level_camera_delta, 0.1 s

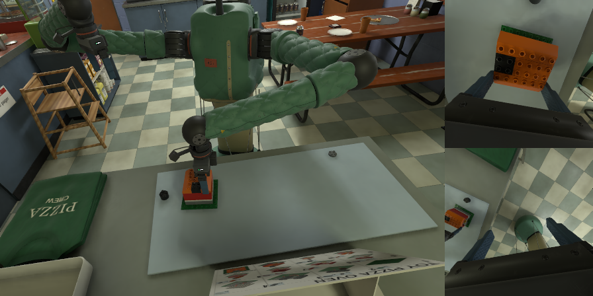R -450 330 818, 0 100 0, -73 0 68, 110. L -105 622 542, 0 100 0, 0 0 100, 95. Base. Camera 715, -5 66 75, 100 8 0

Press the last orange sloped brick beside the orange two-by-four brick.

R500500500500500500500 L500501500500500500510 B500500500
